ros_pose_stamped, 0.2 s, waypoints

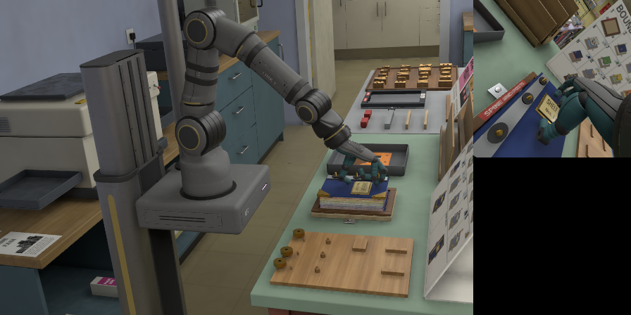R 466 -46 52, -2 -3 -100, 100 1 -2, 33, tips 13 8 92, 13 71 93, 5 37 62. Base. Camera 635 -1274 588, -34 88 -34, 94 32 -10
pose: {position: {x: 0.4661, y: -0.0461, z: 0.0520}, orientation: {x: 0.705, y: 0.709, z: -0.018, w: 0.004}}
gripper: {position: 0.0334}
thumb: {thumb_x: 0.0128, thumb_y: 0.0076, thumb_z: 0.0922}
index: {index_x: 0.0129, index_y: 0.0708, index_z: 0.0928}
middle: {middle_x: 0.0052, middle_y: 0.0366, middle_z: 0.0616}
base: {forward: 0.0000, left: 0.0000, turn_left: 0.000}

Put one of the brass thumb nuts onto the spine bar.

pose: {position: {x: 0.4661, y: -0.0466, z: 0.0558}, orientation: {x: 0.705, y: 0.709, z: -0.018, w: 0.004}}
gripper: {position: 0.0336}
thumb: {thumb_x: 0.0129, thumb_y: 0.0069, thumb_z: 0.0922}
index: {index_x: 0.0129, index_y: 0.0710, index_z: 0.0928}
middle: {middle_x: 0.0052, middle_y: 0.0370, middle_z: 0.0626}
base: {forward: 0.0000, left: 0.0001, turn_left: 0.000}
